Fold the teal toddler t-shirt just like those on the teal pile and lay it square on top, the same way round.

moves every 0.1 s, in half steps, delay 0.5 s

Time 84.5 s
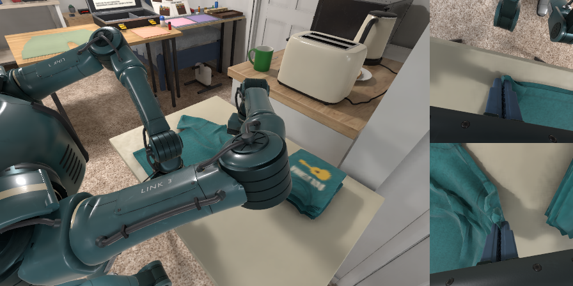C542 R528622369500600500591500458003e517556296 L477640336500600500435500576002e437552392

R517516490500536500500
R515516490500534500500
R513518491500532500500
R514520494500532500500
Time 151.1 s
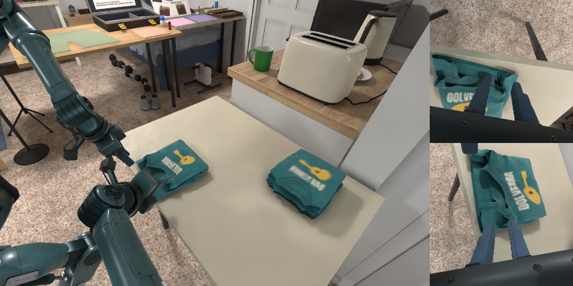C542 R465626340519569570560436548022e497586240 L440625363528594519443500582035e375537397

R501484496481468486500 L497486510499504504500
R501486496481468486500 L497486510499504504500
R501486496483470487500 L498486508496502505500
R499486496483470487500 L498486508496502505500
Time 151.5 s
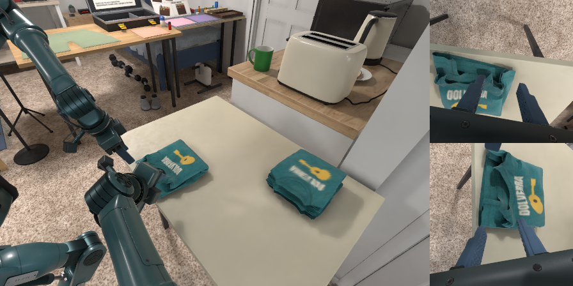C542 R465623339510576564540438568050e497578239 L439622365525595517444500583050e373537398

R502486494483468487500 L498486508497502503500
R502486494483468487500 L498486508499502504500
R501486496481468486500 L497486510499502504500
R503484497481468486500 L497486510497502503500
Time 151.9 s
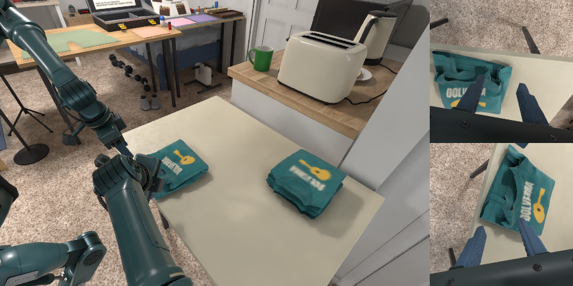C542 R465620338504584554517446582050e498573242 L439619366522596515446500584050e370537400

R504486495483470487500 L497486510497502503500
R504486495483470487500 L498486508496504505500
R502486494481468486500 L498488508
R504484495481468486500e495474526 L498488508497502503500
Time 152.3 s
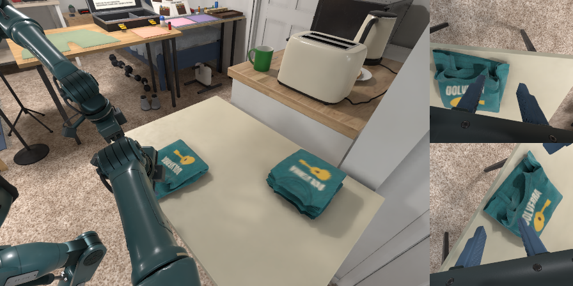C542 R465617337501590544491457590050e498568246 L438616368520597513448499585050e368536400

R504484495483470487500 L498486508498502506500
R504484495483470487500 L498486508498502506500
R505484495483468487500 L498486508497502503500
R505486495481468486500 L497486510497502503500
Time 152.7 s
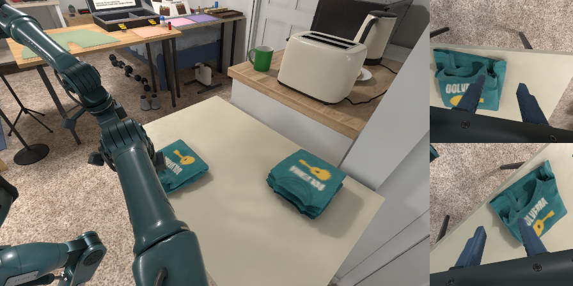C542 R466614336501595532467471590050e497564251 L438613370517598510450500586050e366537401

R504484495481470486500 L497486510497504503500
R504484495483472487500 L498488508499502504500
R503490497490482493500
L500498500499500502500
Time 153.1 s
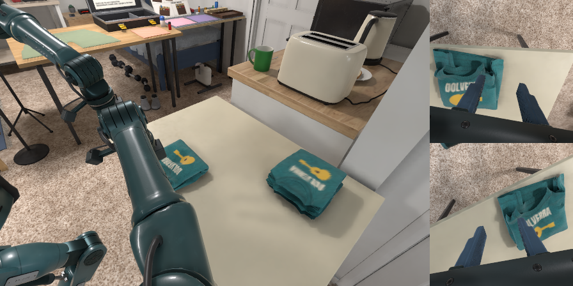C542 R467611335505598520444486582050e496560256 L437610372514599508451500587050e364537402

hold
hold
B499500500
L500500500 B490500500
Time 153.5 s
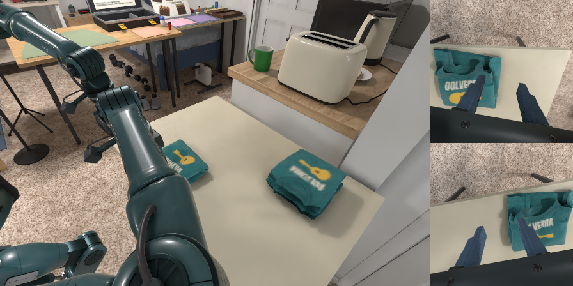C542 R467608334510599510429500570050e495557261 L437608373512599507452500588050e364537402

B476500500
B463500500
B461500500
B472500500
B489500500
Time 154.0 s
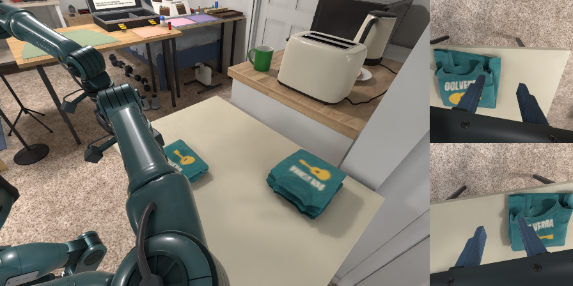C542 R467608334510599510429500570050e494557260 L437608373512599506452500588050e363538401

hold
hold
hold
hold
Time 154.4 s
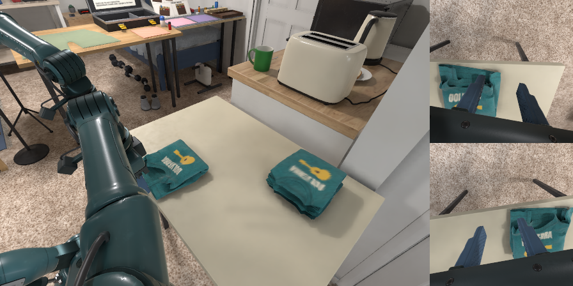C542 R456607324510599510429500570050e483557251 L426607363512599507452500588050e352537391

hold
hold
hold
R500498500e498504499 L500498500e498506499
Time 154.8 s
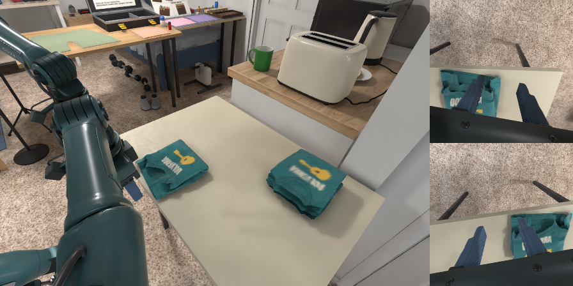C542 R456608324510599510429500570050e483557251 L425608363512599507452500588050e352538392

Re498508499 Le497510497
Re498512499 Le495514496
Re496514499 Le495516496
Re496516501 Le493520494
Re496518501 Le493522494
R500498500e494520500 Le493524494
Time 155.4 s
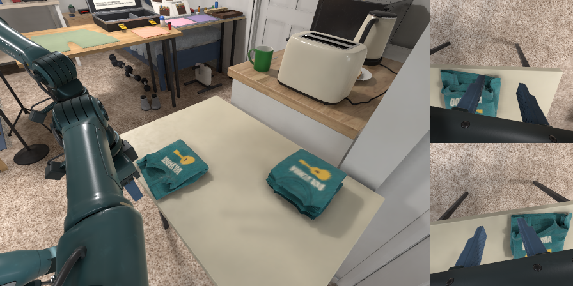C542 R456608324510599510429500570050e483558251 L425607363512599507452500588050e352539391

Re494522500 L500498500e494526492
Re494524500 Le494528492
Re494524500 Le496530493
Re493522502 Le496530493
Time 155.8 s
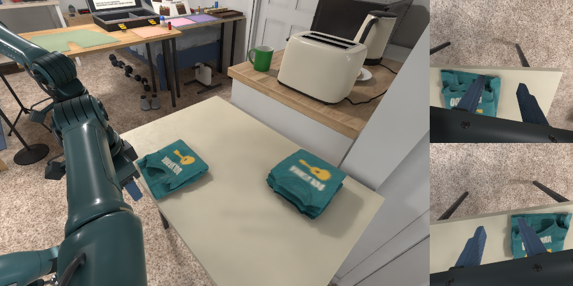C542 R456608324510599510429500570050e482561251 L425607363512599507452500588050e350543390

Re493522502 Le496528493
Re493522502 Le496528491
Re491524502 Le496528491
Re491526504 Le498530491
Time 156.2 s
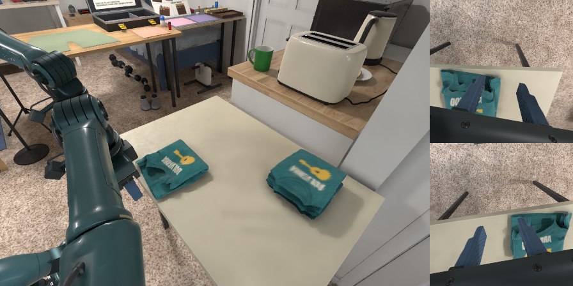C542 R456607323510599510429500570050e481566251 L425607363512599507452500588050e349549389

Re491524504 Le498530491
Re491524504 L500500500e498528491
Re493520502 Le498524491
R500502500e493516502 L500502500e500520494
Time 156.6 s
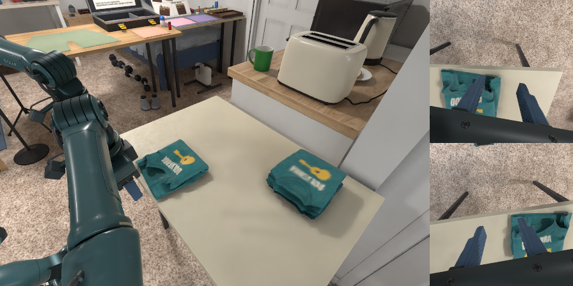C542 R456607324510599510429500570050e479571251 L425607363512599507452500588050e348555387

Re496512501 L500502500e499516496
Le499512496
hold
hold
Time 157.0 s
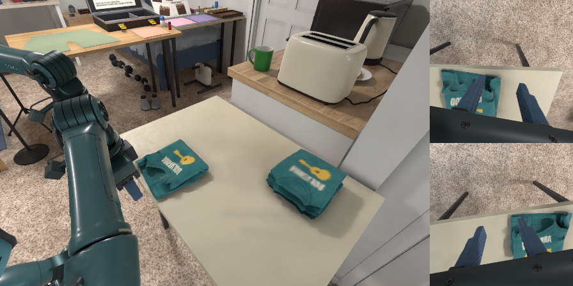C542 R456607324510599510429500570050e478576252 L425607363512599507452500588050e348561385

hold
hold
R501508504509512507482 L504508499491488493482
R501512511515524513500 L511514499485476487500
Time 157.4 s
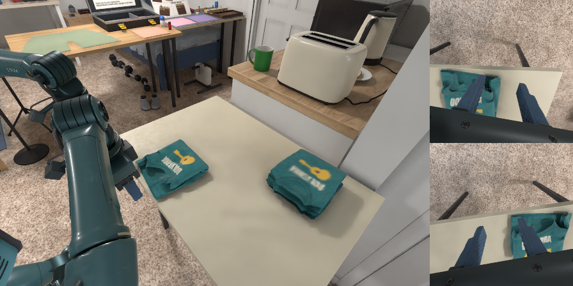C542 R456608324510599510429500570050e477578252 L425607363512599507452500588050e348563384

R502514515519530516500 L513518499481470486500
R502514515521530514500 L513516499481472486500
R503514513521530514500 L513516499480472484500
R503514513519528514500 L513516497481470484500
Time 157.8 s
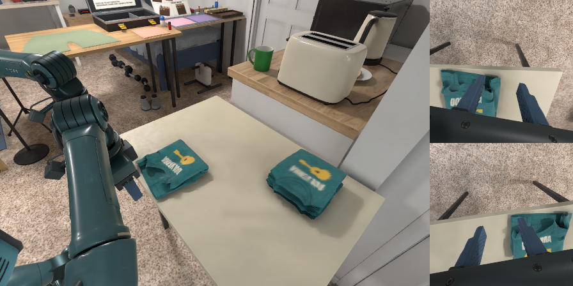C542 R456608324509599512431497572050e477578251 L425608363513599505449502586047e347564385

R502512515519528514500 L513516499481470484500
R503512513520530516500 L513514499481472484500e476512510
R503512513520530516500 L513514499481472484500e477510508
R504512514519528514500 L513512499481470484500e477512508
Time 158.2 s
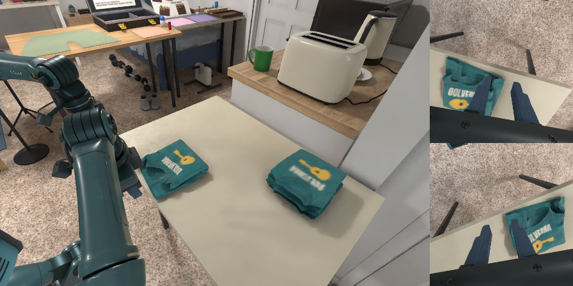C542 R456611327502597525450480584032e480582247 L428611362524597495434520572032e344567388

R504512514519528514500 L512514501480470484500e478514511
R504512514519528514500 L512514501479472486500
R504512514521530514500 L515514500481472486500
R506512514519530516500 L514514502481472484500
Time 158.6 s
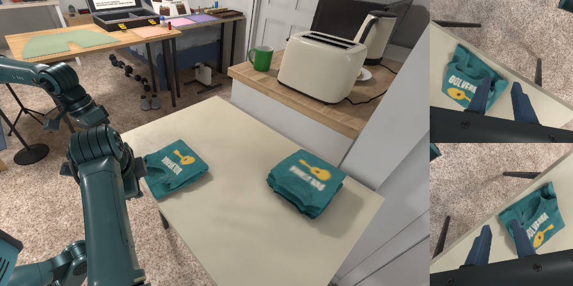C542 R457614330499592539472463588032e481586242 L431614362536593488423537552032e339570391

R506512514519528516500 L512514501481472484500
R504512514519528514500e502512478 L512514501481470484500
R505512512521530514500e500508479 L514514502481470484500
R507510512521530514500 L513512504481472484500
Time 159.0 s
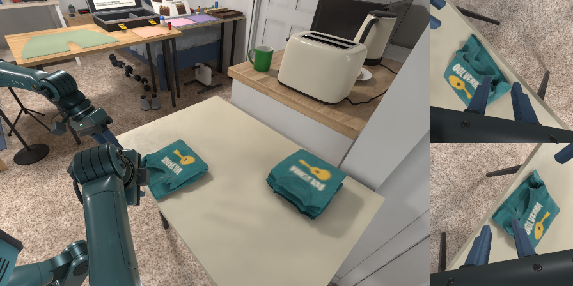C542 R458616333500586552495448586032e483590237 L434617362548586484419551529032e335573393

R507510512519528514500 L512512503481472484500
R507510512519528514500 L512512503481470486500e489492495
R505510512519530514500 L512512503481470486500e494486492
R507512512521530514500 L512512503481472484500
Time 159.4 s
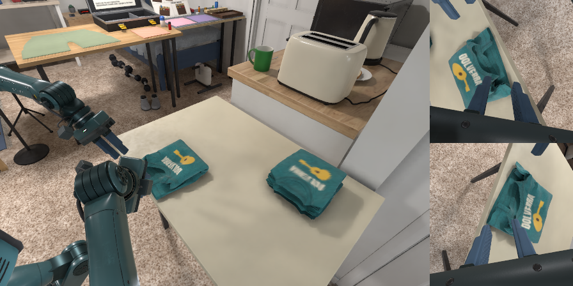C542 R459619336503578563519438576032e483593233 L437620363561578485422562503032e331575394

R507512512520528516500 L512514503481472484500e499504502
R509512513519526516500 L513514506481472486500e506516508
R512522518510518507500 L518524509488482490500
R514536525 L524534511
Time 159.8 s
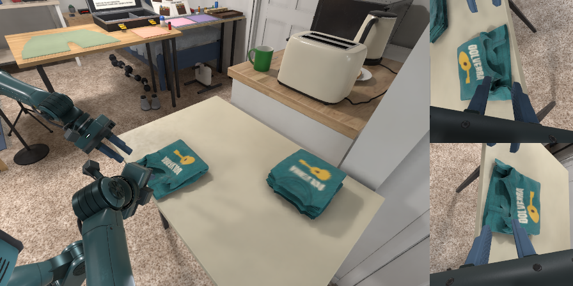C542 R460621338510569572541431560032e484595230 L439623363572569489431569478032e329574393

R517542530 L526540511500498500500
R515540527 L523538513
R508524517 L514524508
hold
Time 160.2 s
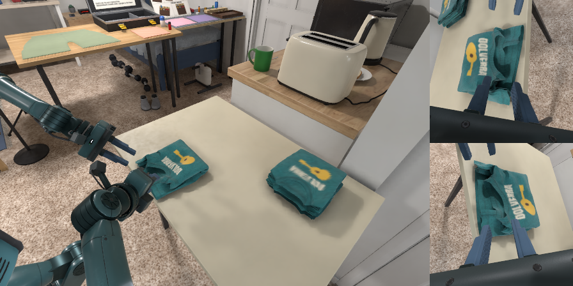C542 R462624341518561578556429543032e484599231 L442626364579560494443571458032e330576394

R500500500502500501500
hold
hold
R503500503 L504500501
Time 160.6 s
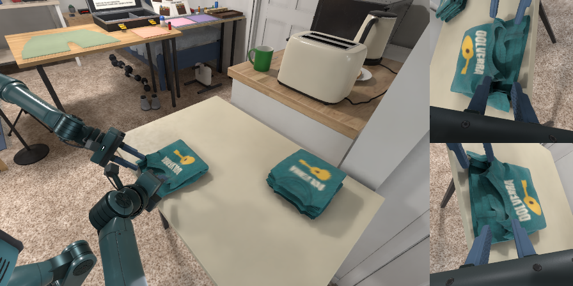C542 R465632347518561577557429542032e485602236 L447634366579561495443571458032e336579396

R506502508 L507502504
R507504510 L509504505
R507506510498500499500 L510504503
R506504508 L510502503
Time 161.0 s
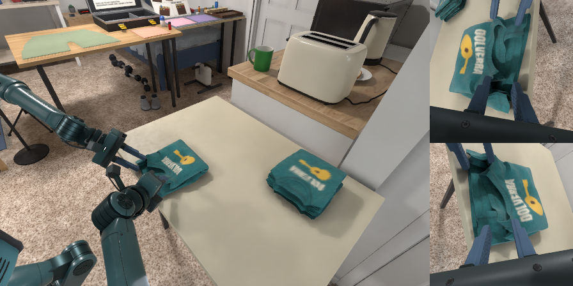C542 R465632347518560578557429542032e485603235 L447634366579560495443571458032e336579396

R506502508 L509500505
R506500508 L509500507e507492496
R506500508 L511500505
R506500508 L511498505
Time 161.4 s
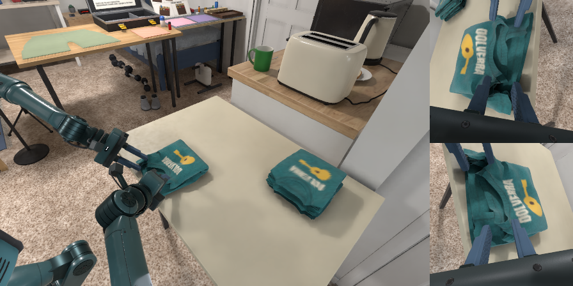C542 R467632349518560578557429542032e486603237 L449634367579560495443571458032e337580396

R506500508 L509500505
R505500505 L505500504
hold
hold
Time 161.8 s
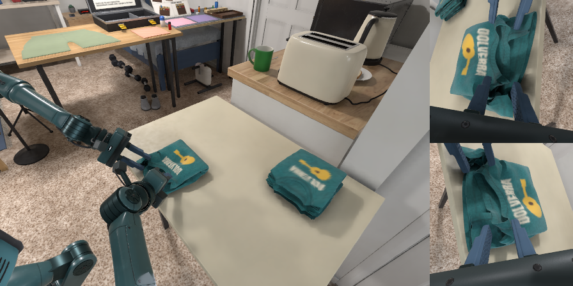C542 R468632350518561577557429542032e486603238 L451634368580560495443571458032e339579396

L500500500
hold
R500498500
R500498500500500500490e498490499 L500498500500500500490
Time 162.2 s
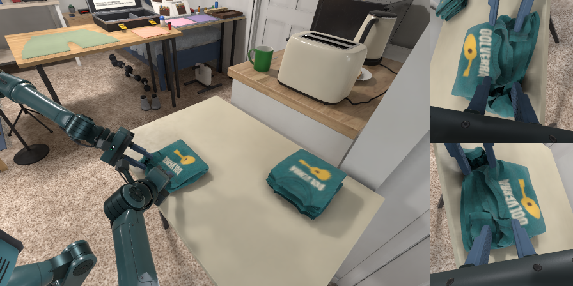C542 R469633351518561577557429542032e486603239 L452634369580560495443571458032e340579396

R500498500500500500490 L500498500500500500490
R500498500
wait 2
R500500500500500500493 L500500500500500500493
hold
L500498500
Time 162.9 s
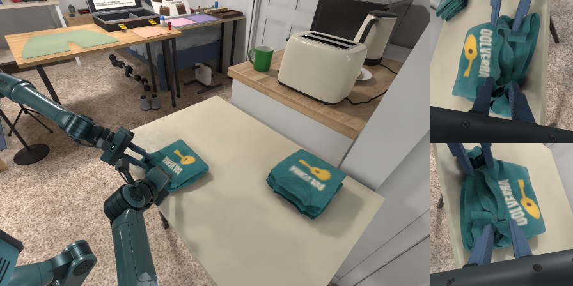C542 R469632351518561577557429542022e485602239 L452634369580560495443571458022e340578395

hold
hold
R500498500500500500494 L500500500500500500493
hold
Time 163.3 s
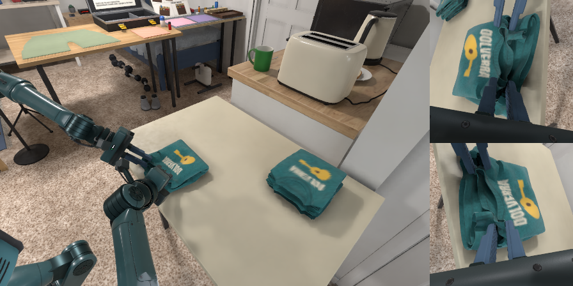C542 R469632351518561577557429542015e485602239 L452634369580560495443571458015e340578395

hold
hold
hold
hold
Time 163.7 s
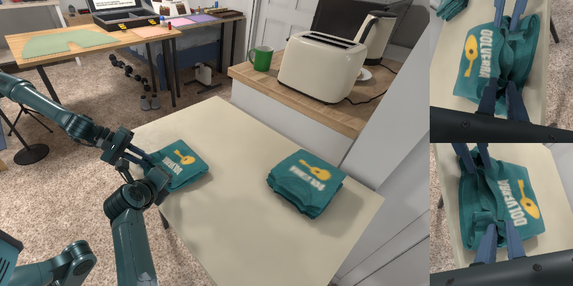C542 R469632351518561577557429542008e485602239 L452634369580560495443571458007e340578395

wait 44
R500500500500500500495 L500500500500500500495
hold
hold
hold
hold
hold
R500500500500500500490
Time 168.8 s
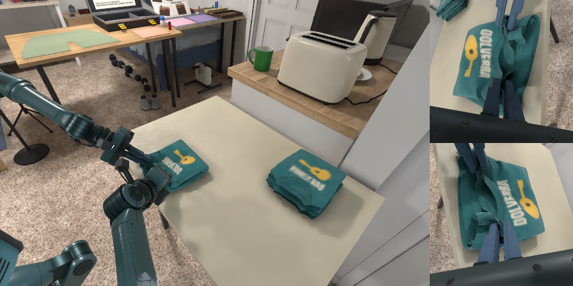C542 R469632351518561577557429542003e485602239 L452634369580560495443571458003e340578395

hold
hold
hold
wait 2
R495500496 L497498497
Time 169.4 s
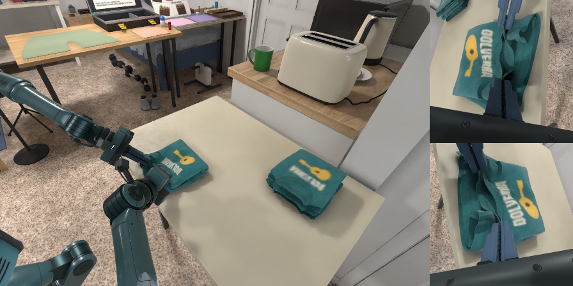C542 R469632351518561577557429542002e485602239 L452634369580560495443571458002e340578395

R490500493 L491498493
R486500490 L490500493
R486502490 L490500493
R488502490 L490500493
R488502490 L490500491
R488502490 L490500493
R486502490 L491500493
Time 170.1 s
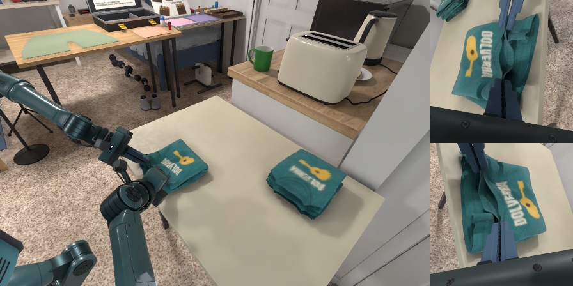C542 R467632350518561577557429542002e485602238 L451634368580560495444571458002e339578396

R486500492 L491500493
R488500490 L490500491
R488502490 L490500493
R488502490 L490500493
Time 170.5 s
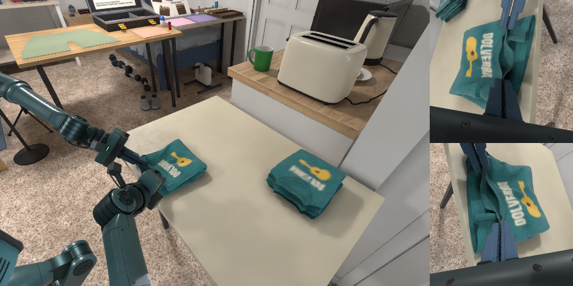C542 R464632348518561577557429542002e485602237 L448634366580560495443571458002e337579396

R486502492 L490500493499500502500
R488500490 L491500493
R493500494 L495500496
hold
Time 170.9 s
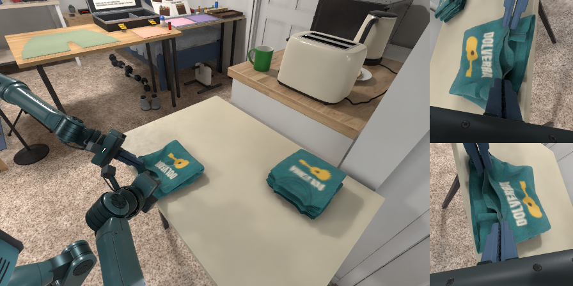C542 R462633346518561577557429542002e485602236 L446634365580560495443571458002e336579396

hold
hold
R500496500 L502494501
R502490501 L502488501e499488496
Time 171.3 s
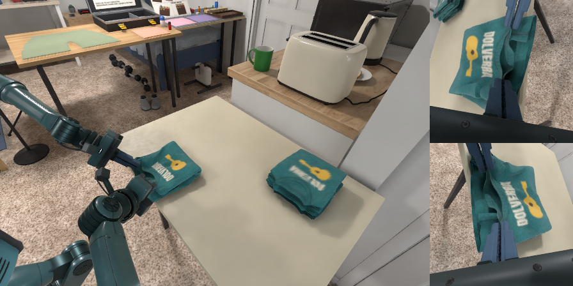C542 R459633344518561577557429542002e485602236 L445634364579561495443570458002e335579396

R501486502 L502486501e498486493
R501486502 L502488501e497490495
R501488502502500501500 L503486503e497494497
R502486501 L503484503499500498500e497492497
R502486501 L502486501e497492497
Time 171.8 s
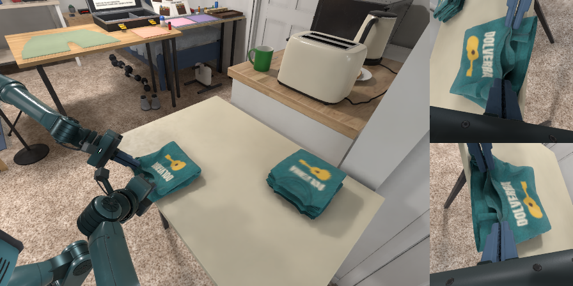C542 R459632344518561577557429542002e485602236 L445632364579561495443570458002e335578396

R502486501 L502488501
R502486501 L502486501
R500486500 L500484500
R498486499 L498484499
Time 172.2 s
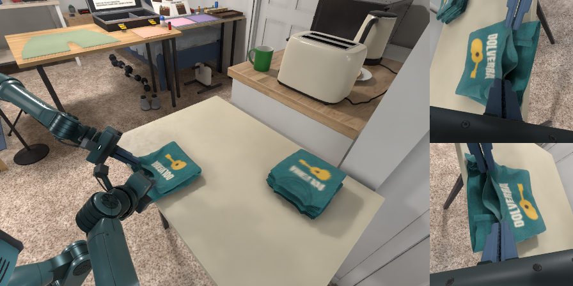C542 R460629345518560578557429542002e485601236 L445629364579561495443571457002e334576395

R498486499 L498484499
R498486499 L500484500
R498488499 L498484499
R495492496 L495490496
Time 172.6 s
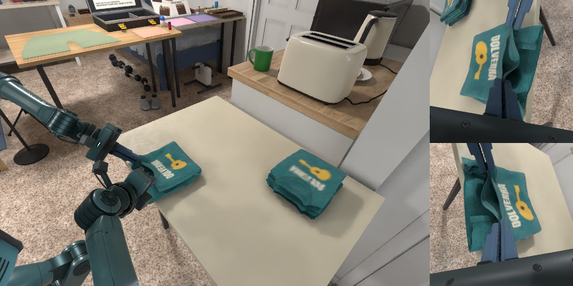C542 R460626345518560578557429542002e485599236 L446626364580560494444571457002e333575394

R490496491 L491498493
R487500488 L490502493
R486500490 L490500491
R486500490 L490500491
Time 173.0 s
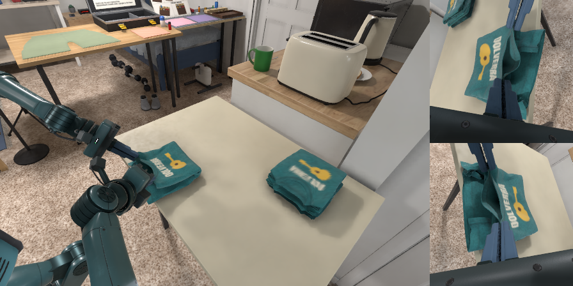C542 R460623345518560578557429542002e485598236 L445623364580560495444571457002e332574394

R488500490 L490500491
R488500490 L488500492
R488500492 L490500493
R491500493 L493500496
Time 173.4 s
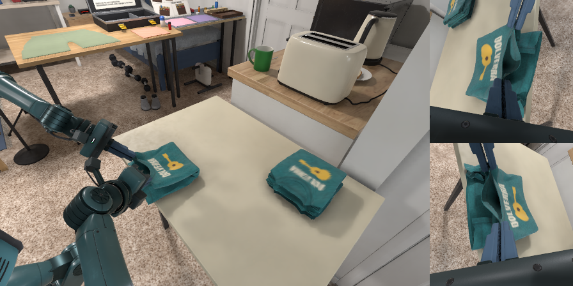C542 R457623343518560578557429542002e485597235 L443623363580560494444571457002e331574393

hold
R500500500
hold
hold
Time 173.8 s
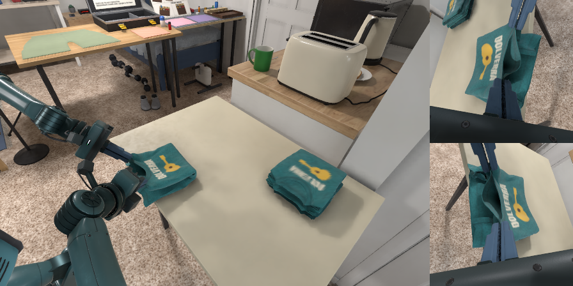C542 R454623341518560578557429542002e484597235 L441623361580560495444571457002e329574394

hold
R498506499 L499506498
R497512497e498496499 L495512495e501496496
R495514496 L493514494e499498498
R497512497 L491514493502500501500
R497514497498500501500 L491516493
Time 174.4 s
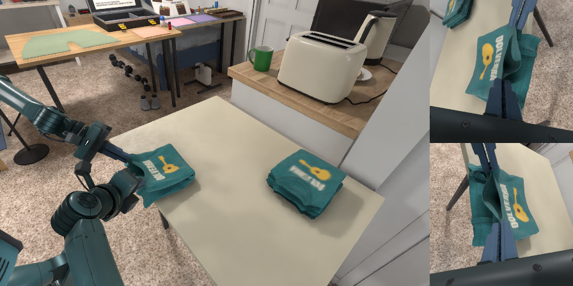C542 R454623340518560578557429542002e484597235 L441623361580560495444571457002e329574394

R497516497 L493514494
R497516497 L493514494
R497514497 L493514494
R497512497 L495514495
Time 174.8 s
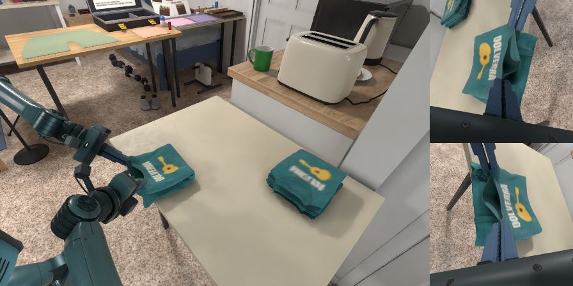C542 R453625340518560578557429542002e484597234 L439625360580560495444571458002e329574393

R497512497 L495512495
R499512498 L495512496
R498512499 L495512496
R498512499 L497514497
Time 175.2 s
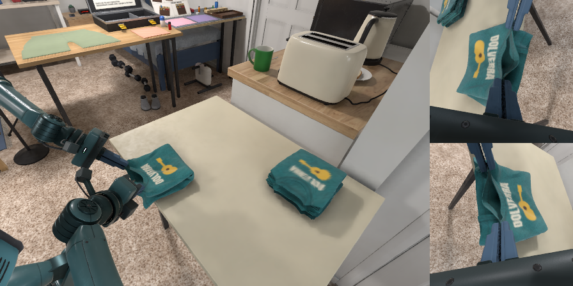C542 R453629339518561577557430543002e485599234 L438629358580560495443571458002e329576394

R497514497 L497514497
R497512497 L495514496
R498512499 L495512496
R498508499 L497508497
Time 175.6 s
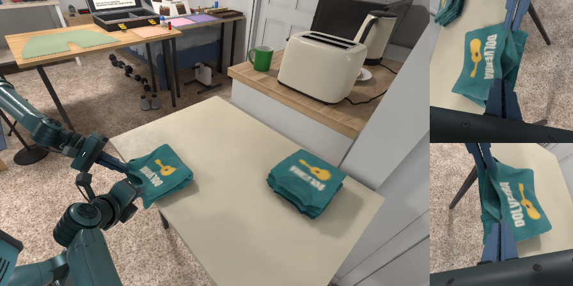C542 R452631339518561577557430542002e485600234 L437631357580560495443571458002e329578395

hold
hold
hold
R502498501501500498520 L500496500499502502519
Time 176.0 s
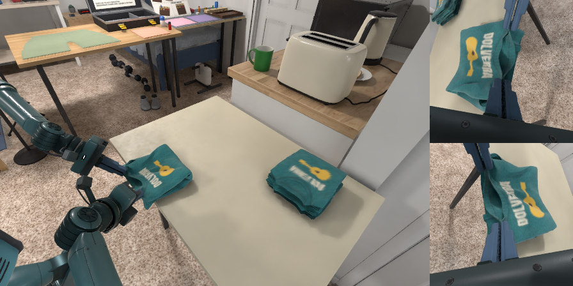C542 R451634338518561577557430542002e485602235 L436634357580560495443571458002e330580396

R502496501 L500494500
R502496501
hold
hold
hold
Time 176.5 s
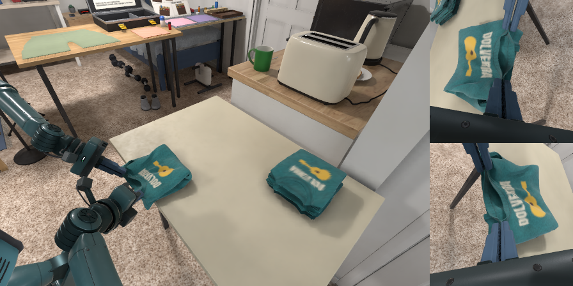C542 R451634338518561577557430542002e485602235 L436634357579561495443571458004e329580396

hold
B493500500
B479500500
B467500500
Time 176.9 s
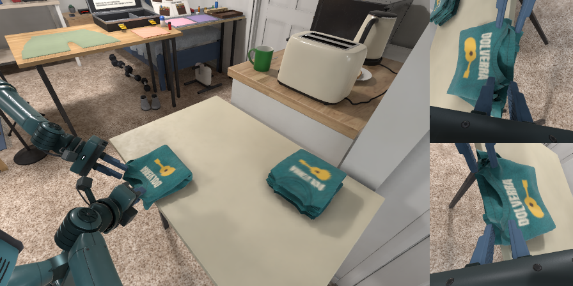C542 R452633338518561577557429542022e485602235 L436634357579561494442570458021e329579396

B465500500
B474500500
hold
hold
R502502501
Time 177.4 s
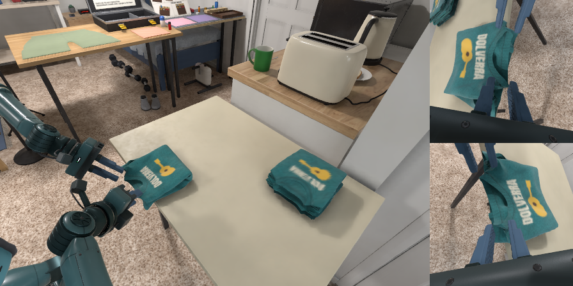C542 R446633334518561577557429542022e480602230 L430634352579561494442570458021e324579391

hold
hold
hold
hold
